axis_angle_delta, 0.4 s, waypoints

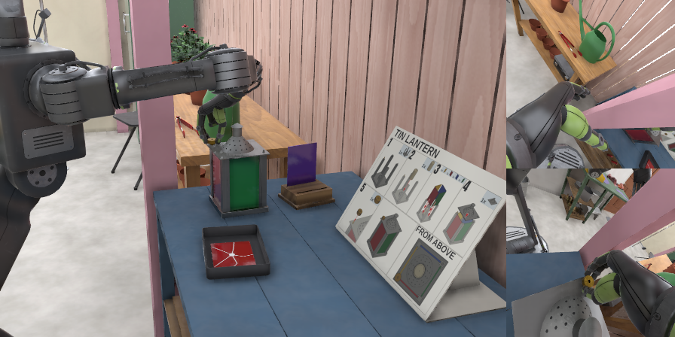R 489 -87 989, 0 -1 -100, -36 93 -1, 17, tips 15 31 124, 23 64 125, 6 63 125, -10 41 57, -21 40 52. L 328 324 1132, 31 -83 -46, -79 -49 37, 96, tips 15 12 123, 21 -106 124, 4 -106 125, -13 -107 122, -28 -104 102. Base. Camera -386 -1243 1427, 62 70 -34, 75 -66 0

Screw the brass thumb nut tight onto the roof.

right position: -0.1 0.0 0.0; rotation: 0.02 -0.01 -1.00 42.0; gripper: 0.3; thumb: 0.2 1.0 -0.3; index: -0.1 -0.6 -0.2; middle: 0.0 -0.5 -0.2; ring: 0.0 0.2 -0.1; little: 0.0 0.2 -0.1
left position: 0.0 0.0 0.0
base: 0.0 0.0 0.0
